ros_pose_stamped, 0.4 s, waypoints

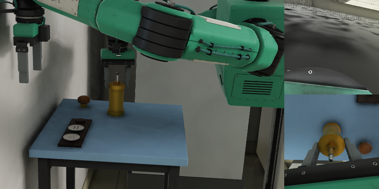R 471 -104 108, 0 1 -100, 98 20 0, 57. L 640 353 261, 0 0 -100, 0 -100 0, 110. Camera 335 1450 557, 3 -95 -30, -100 -4 4
right_pose: {position: {x: 0.4715, y: -0.1041, z: 0.1076}, orientation: {x: -0.631, y: -0.776, z: -0.002, w: 0.003}}
right_gripper: {position: 0.0574}
left_pose: {position: {x: 0.6399, y: 0.3532, z: 0.2606}, orientation: {x: 1.000, y: 0.001, z: -0.001, w: 0.001}}
left_gripper: {position: 0.1100}

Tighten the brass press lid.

right_pose: {position: {x: 0.4713, y: -0.1041, z: 0.1063}, orientation: {x: -0.652, y: -0.759, z: -0.002, w: 0.003}}
right_gripper: {position: 0.0476}
left_pose: {position: {x: 0.6402, y: 0.3526, z: 0.2609}, orientation: {x: 1.000, y: 0.000, z: -0.001, w: 0.000}}
